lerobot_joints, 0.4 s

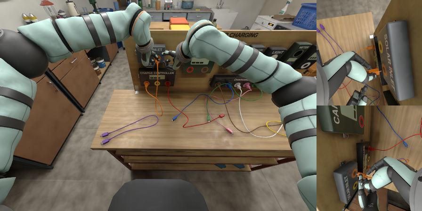R joints 85 48 -51 101 90 -80 -134, 602 -26 280, 71 69 -13, -1 -17 -98, 13, tips 13 21 105, 13 57 105, 5 36 62. L joints 109 40 -81 75 -107 83 -20, 629 8 250, 58 -64 -51, 20 -49 85, 1, tips 13 -28 104, 14 -47 105, 6 -38 53. Torso joints 242. Base. Head 0 42. Camera 143 0 503, 64 0 -77, 0 -100 0
{"right_j1.pos": 85.0, "right_j2.pos": 48.3, "right_j3.pos": -51.4, "right_j4.pos": 100.7, "right_j5.pos": 90.4, "right_j6.pos": -80.1, "right_j7.pos": -134.3, "right_grip.pos": 16, "right_thumb_x.pos": 12.7, "right_thumb_y.pos": 21.5, "right_thumb_z.pos": 104.5, "right_index_x.pos": 12.9, "right_index_y.pos": 57.2, "right_index_z.pos": 105.1, "right_middle_x.pos": 5.5, "right_middle_y.pos": 36.2, "right_middle_z.pos": 62.4, "left_j1.pos": 109.2, "left_j2.pos": 40.0, "left_j3.pos": -81.4, "left_j4.pos": 74.5, "left_j5.pos": -107.5, "left_j6.pos": 83.0, "left_j7.pos": -19.6, "left_grip.pos": 2, "left_thumb_x.pos": 13.0, "left_thumb_y.pos": -28.4, "left_thumb_z.pos": 103.9, "left_index_x.pos": 13.5, "left_index_y.pos": -46.8, "left_index_z.pos": 105.1, "left_middle_x.pos": 5.7, "left_middle_y.pos": -37.6, "left_middle_z.pos": 53.0, "t1.pos": 242.3, "forward.pos": 0.0, "left.pos": 0.0, "turn_left.pos": 0.0, "pan.pos": 0.0, "tilt.pos": 42.5}

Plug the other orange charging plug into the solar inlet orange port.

{"right_j1.pos": 82.2, "right_j2.pos": 46.9, "right_j3.pos": -52.2, "right_j4.pos": 100.1, "right_j5.pos": 86.5, "right_j6.pos": -77.7, "right_j7.pos": -135.4, "right_grip.pos": 16, "right_thumb_x.pos": 12.8, "right_thumb_y.pos": 21.4, "right_thumb_z.pos": 104.5, "right_index_x.pos": 12.9, "right_index_y.pos": 57.3, "right_index_z.pos": 105.1, "right_middle_x.pos": 5.5, "right_middle_y.pos": 36.2, "right_middle_z.pos": 62.5, "left_j1.pos": 109.2, "left_j2.pos": 38.5, "left_j3.pos": -81.5, "left_j4.pos": 70.7, "left_j5.pos": -106.8, "left_j6.pos": 83.1, "left_j7.pos": -22.1, "left_grip.pos": 0, "left_thumb_x.pos": 16.1, "left_thumb_y.pos": -52.6, "left_thumb_z.pos": 92.4, "left_index_x.pos": 18.6, "left_index_y.pos": -22.8, "left_index_z.pos": 92.8, "left_middle_x.pos": 5.7, "left_middle_y.pos": -37.5, "left_middle_z.pos": 52.8, "t1.pos": 242.3, "forward.pos": 0.0, "left.pos": 0.2, "turn_left.pos": 0.0, "pan.pos": 0.0, "tilt.pos": 42.4}
